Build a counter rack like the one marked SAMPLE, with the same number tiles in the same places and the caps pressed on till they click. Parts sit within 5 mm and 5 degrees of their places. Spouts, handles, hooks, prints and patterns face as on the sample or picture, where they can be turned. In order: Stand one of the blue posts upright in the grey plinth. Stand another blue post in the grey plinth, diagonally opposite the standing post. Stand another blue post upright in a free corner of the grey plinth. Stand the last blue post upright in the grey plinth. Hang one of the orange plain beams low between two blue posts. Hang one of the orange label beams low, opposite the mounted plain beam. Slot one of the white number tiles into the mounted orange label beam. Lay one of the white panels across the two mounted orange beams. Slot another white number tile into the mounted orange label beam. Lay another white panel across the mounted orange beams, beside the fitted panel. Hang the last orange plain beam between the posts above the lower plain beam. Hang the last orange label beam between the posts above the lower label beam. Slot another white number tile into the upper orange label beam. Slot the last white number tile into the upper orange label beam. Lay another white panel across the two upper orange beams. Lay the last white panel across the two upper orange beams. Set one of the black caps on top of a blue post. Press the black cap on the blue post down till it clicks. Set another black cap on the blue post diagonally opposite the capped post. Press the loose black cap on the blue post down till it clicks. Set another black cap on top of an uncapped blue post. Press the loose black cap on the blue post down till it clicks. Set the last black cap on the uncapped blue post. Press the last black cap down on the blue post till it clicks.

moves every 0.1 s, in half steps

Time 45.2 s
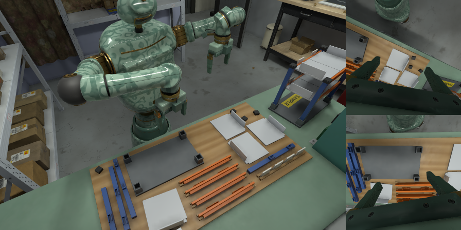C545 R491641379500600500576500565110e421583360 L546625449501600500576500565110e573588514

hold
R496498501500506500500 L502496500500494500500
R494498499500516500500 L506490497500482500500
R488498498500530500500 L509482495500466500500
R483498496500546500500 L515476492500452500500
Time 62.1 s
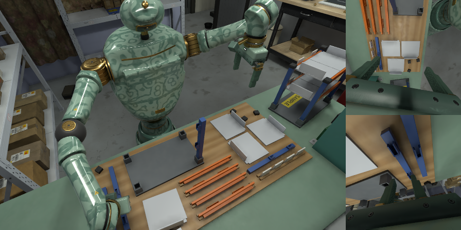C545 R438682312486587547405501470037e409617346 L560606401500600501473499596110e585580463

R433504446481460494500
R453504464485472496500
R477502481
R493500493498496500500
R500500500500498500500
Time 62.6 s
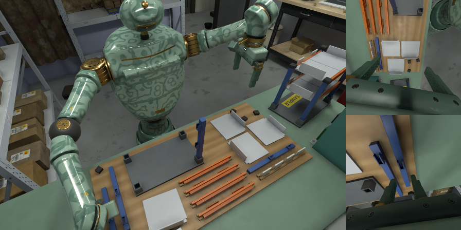C545 R429683305481591537411500454037e405616346 L560606401500600501473499596110e585580463

hold
hold
hold
hold
Re504488499
Re508478499
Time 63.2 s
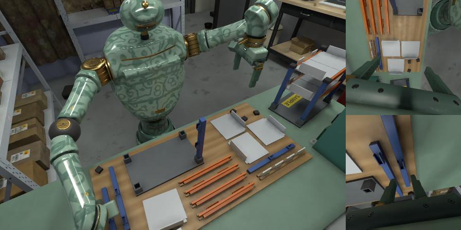C545 R429683306481591537411500454037e405615346 L560606401500600501473499596110e585580463

Re510474499
Re514476498
Re514478500
Re514480500
hold
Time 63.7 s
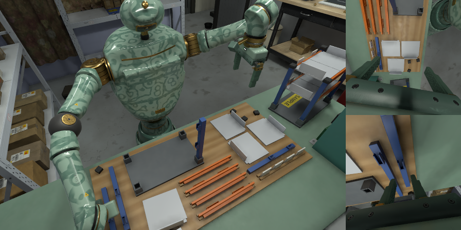C545 R429683306481591537411500454037e408609346 L560606401500600501473499596110e585580463

Re506490501
hold
hold
hold
R498512500
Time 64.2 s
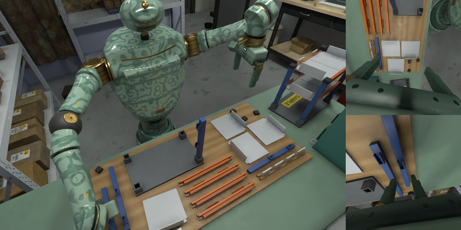C545 R429683305481591537411500454037e409607346 L560606401500600501473499596110e585580463

R498524500498500500500
R500540498e504536501
R500548498e508548503
R500542500e508542503
R500526502
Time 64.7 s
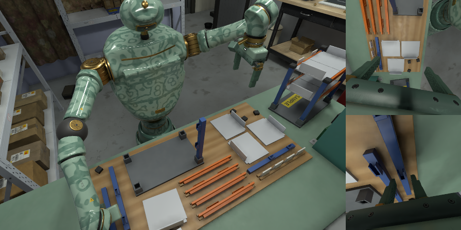C545 R429693305481591537411500454037e411616346 L560606401500600501473499596110e585580463

R500512500
hold
hold
hold
R498498502500500500464
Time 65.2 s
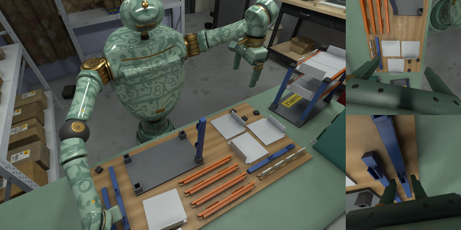C545 R429694305481591536411500454037e412618346 L560606401500600501473499596110e585580463

hold
hold
hold
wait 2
R500492500
R500482500
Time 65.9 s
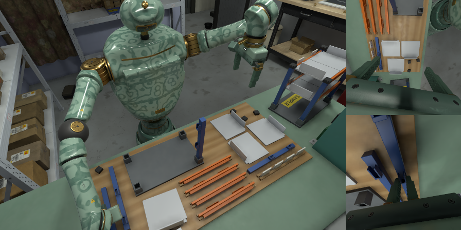C545 R429694305480591536411500454015e411617346 L560606401500600501473499596110e585580463

R502462504496504499500
R503446508491510495500
R504436516483518492500
R507432521477526491500
R509430525472530489500
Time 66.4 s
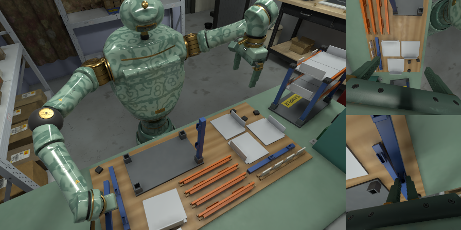C545 R431679308490597524405499468015e395604347 L560606401500600501473499596110e585580463

R512430527468534490500
R512428529466536490500
R510424529465536492500
R508422529463538497500
R508418529462540501500
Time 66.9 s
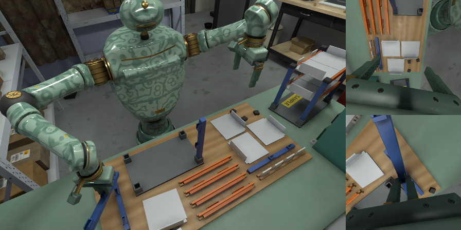C545 R433659315500600492400500502015e373595356 L560606401500600501473499596110e585580463

R506418531462542503500
R504422534462542505500
R506440544461542509500
R507464556461542513500
R507490570464542517500
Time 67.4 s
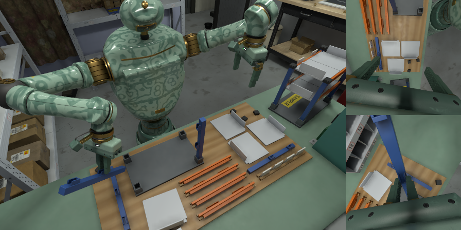C545 R435643327484590459408502539015e371586359 L560606401500600501473499596110e585580463

R508508580464542521500
R507514586467542524500
R507516586469542526500
R506516590469542528500
R506514592472542530500e671480498
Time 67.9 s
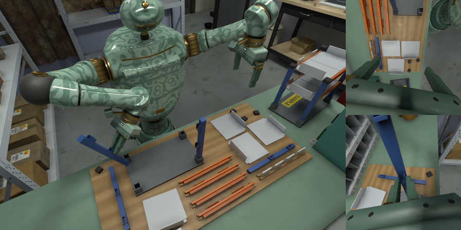C545 R437647349449567447429502570015e401577353 L560606401500600501473499596110e585580463

R506514594474542534500e675492514
R506514592476542535500e660518520
R506520576482534529500e621538517
R504526558489526522500
R500528534496516513500
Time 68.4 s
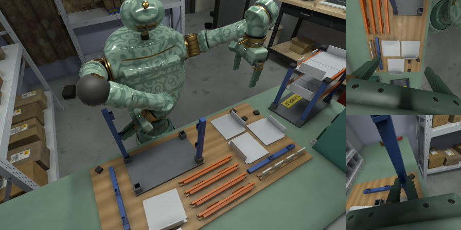C545 R438652367422544456452502587015e437582357 L560606401500600501473499596110e585580462

R500524516499506506500
hold
hold
hold
R500504500
R500510500500502500500
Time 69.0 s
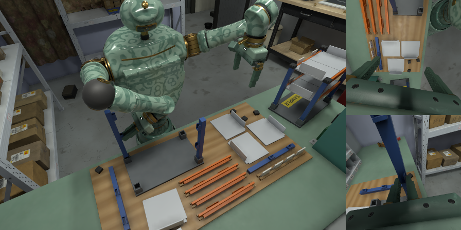C545 R438655369420542458454501589015e440586356 L560606401500600501473499596110e585580463

R500518502
R500524502
R500532500
R500538500
R500536500
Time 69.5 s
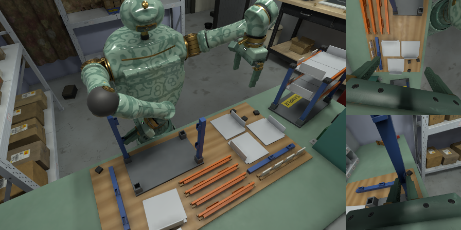C545 R439662369419542458454501589015e442593355 L560606401500600501473499596110e585580463

R500528500
R500514502
R500504502500500500500
hold
hold
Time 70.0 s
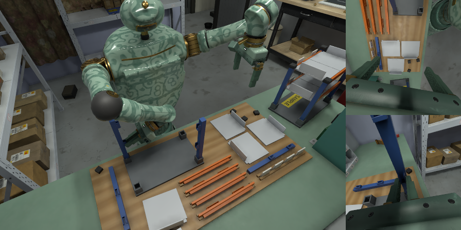C545 R439666369419541458455501589015e443596355 L560606401500600501473499596110e585580463

R498502500502500498516
hold
hold
hold
R506494503
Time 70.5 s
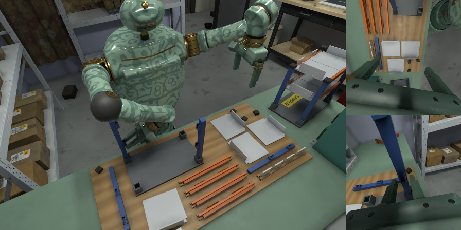C545 R439667369419542459455501589031e442596355 L560606401500600501473499596110e585580463

R515486508
R530478510502498498500
R544472510503494496500
R552476493507486489509
R552488465513476478500
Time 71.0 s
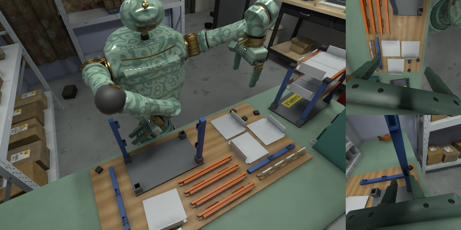C545 R448662370423547456450500587036e446591358 L560606401500600501473499596110e585580463

R549500443520468469500
R546506434524462467500
R545506430528460466500
R547506429532460468500
R548506431534460469500
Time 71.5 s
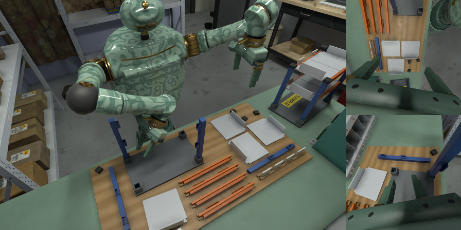C545 R461662353457576451425500566040e427586352 L560606401500600501473499596110e585580463

R546508432535460473500
R540508436537460475500
R531510442539460477500
R508518451540460481500
R479530462540460485500
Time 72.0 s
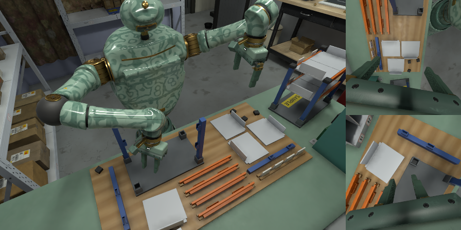C545 R469665337490595472406500535040e405593348 L560606401500600501473499596110e585580463

R458538473543460486500
R447538481543462490500
R445536483540464495500
R447534483538464497500
R448534485538466499500
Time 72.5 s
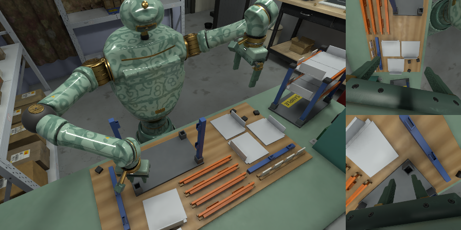C545 R458674331500600505400500504040e389603348 L560606401500600501473499596110e585580463

R446532485537466503500
R443530483535466506500
R445530483535466508500
R445528483534468510500
R447526483532468512500
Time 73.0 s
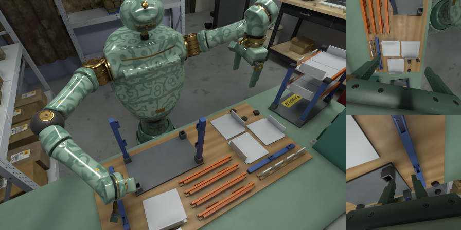C545 R442684326488591539404500471040e396607347 L560606401500600501473499596110e585580463

R452522484528472511500
R462516489521478509500
R477510493513486506500
R490504497
hold
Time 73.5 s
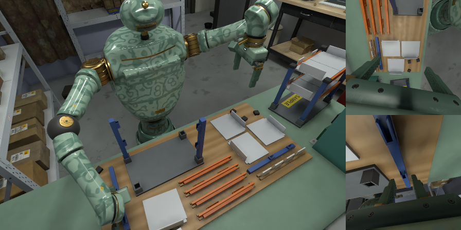C545 R434687323475582551410500456040e406611346 L560606401500600501473499596110e585580463

hold
hold
R500510500
R500524500
R500540500500498500500
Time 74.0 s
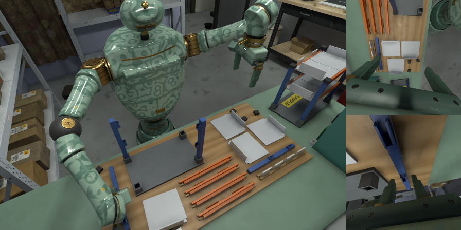C545 R434691323474582551411500455040e407613346 L560606401500600501473499596110e585580463

R500548500
R500540502
R500524502
R500512500
hold
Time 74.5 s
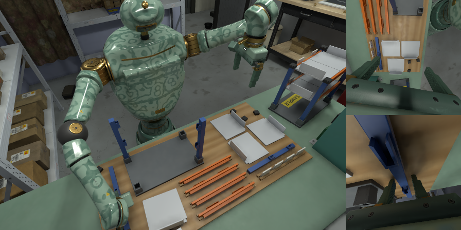C545 R434699323474582550411500455040e410619346 L560606401500600501473499596110e585580463

hold
R500498502500500500460
hold
hold
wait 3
R500490500
